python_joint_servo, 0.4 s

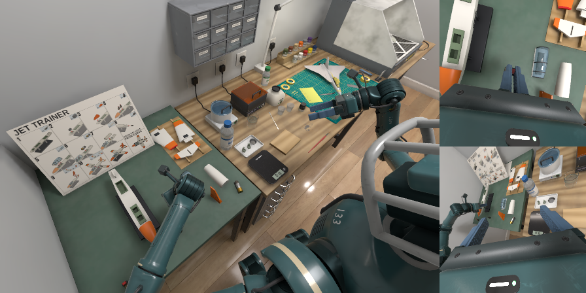R joints 54 42 -11 126 -94 90 37, 429 -145 1109, 48 70 -53, 56 -71 -43, 110. L joints 61 78 -60 125 -122 82 61, 450 366 900, 48 18 -86, 27 -96 -5, 6. Torso joints 311. Base. Camera 91 378 1582, 55 -28 -78, -42 -91 2
right.servo_j([0.948, 0.732, -0.198, 2.193, -1.647, 1.563, 0.654])
right.gripper.move(0.110)
left.servo_j([1.061, 1.360, -1.041, 2.182, -2.126, 1.431, 1.070])
left.gripper.move(0.006)
torso.move(0.311)
base.move(0.000, 0.000, 0.000)

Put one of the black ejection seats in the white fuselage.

right.servo_j([0.946, 0.732, -0.198, 2.193, -1.647, 1.562, 0.654])
left.servo_j([1.145, 1.302, -1.082, 2.094, -2.147, 1.612, 1.286])
left.gripper.move(0.000)
